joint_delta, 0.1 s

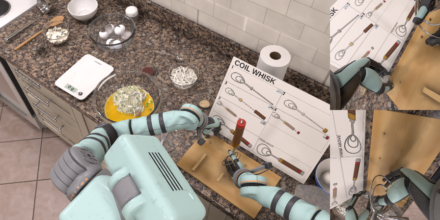R joints 66 45 -90 110 38 -38 -117, 452 6 83, 56 82 -11, -6 -10 -99, 42, tips 14 13 105, 19 72 106, 4 64 107. L joints 36 31 -38 97 54 -82 51, 513 119 47, 0 0 -100, -93 37 0, 20, tips 13 -24 104, 17 -56 105, 3 -57 105. Torso joints 370. Base. Camera -136 -192 1197, 45 37 -81, 61 -79 -2

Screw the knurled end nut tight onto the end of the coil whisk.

R500500500501500499500485t501517498i499489500m500491498 L519507523560538389599485t500492498i500506498m500503499 B500500500
